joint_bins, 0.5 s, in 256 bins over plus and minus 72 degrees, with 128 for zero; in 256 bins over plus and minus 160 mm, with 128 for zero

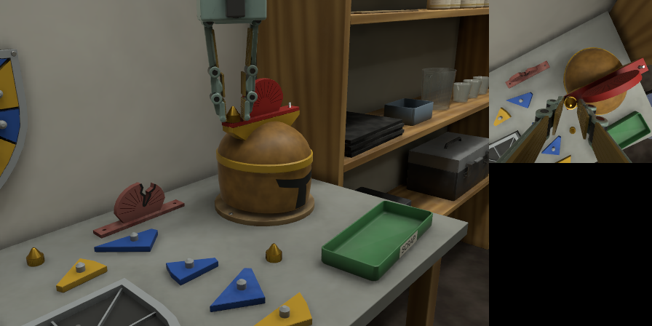R joints -43 51 81 0 48 -102, 698 626 237, 0 0 -100, -57 -82 0, 33. Torso joints 212. Camera 49 1241 420, 68 -67 -32, -71 -71 -3

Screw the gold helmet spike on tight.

128 128 127 128 128 161 23 128
